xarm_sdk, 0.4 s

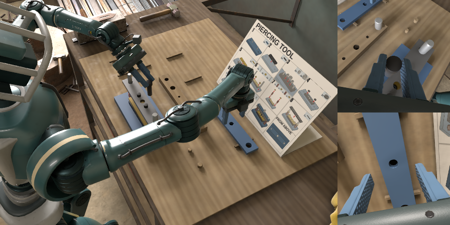R 645 -281 75, 0 -1 -100, 96 -28 0, 64. L 460 -32 203, 17 -73 -66, -98 -22 -1, 23. Base. Camera -82 -723 1065, 44 48 -76, 73 -68 -1
right.set_servo_cartesian([644.6, -280.7, 75.1, -180.0, 0.3, 73.7])
right.set_gripper_position(496)
left.set_servo_cartesian([459.5, -31.6, 203.4, -179.0, -48.8, -78.2])
left.set_gripper_position(176)
base.move(0.0, 0.0, 0.0)

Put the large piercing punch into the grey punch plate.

right.set_servo_cartesian([644.7, -280.8, 75.0, -180.0, 0.3, 73.7])
left.set_servo_cartesian([435.0, -19.0, 189.1, -179.5, -48.5, -76.3])
left.set_gripper_position(0)
base.move(0.0, 0.2, 0.0)
